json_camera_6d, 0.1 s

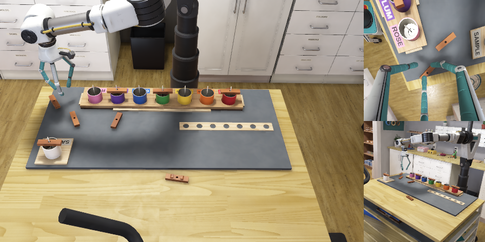R -457 -124 1292, -2 69 73, -71 50 -50, 41, tips 0 -27 200, 23 13 200, -23 13 200. Base. Camera 1818, 3 -69 -72
{"arm": {"position": [-0.457, -0.124, 1.292], "rotation": [0.705, 0.526, -0.476, -0.709, 0.501, -0.496], "gripper": 0.041, "thumb": [0.000, -0.027, 0.200], "index": [0.023, 0.013, 0.200], "middle": [-0.023, 0.013, 0.200]}, "base": [0.000, 0.000, 0.000]}

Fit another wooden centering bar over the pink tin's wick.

{"arm": {"position": [-0.498, -0.112, 1.302], "rotation": [0.578, 0.603, -0.550, -0.816, 0.403, -0.416], "gripper": 0.041, "thumb": [0.000, -0.027, 0.200], "index": [0.022, 0.014, 0.200], "middle": [-0.023, 0.014, 0.200]}, "base": [0.000, 0.000, 0.000]}
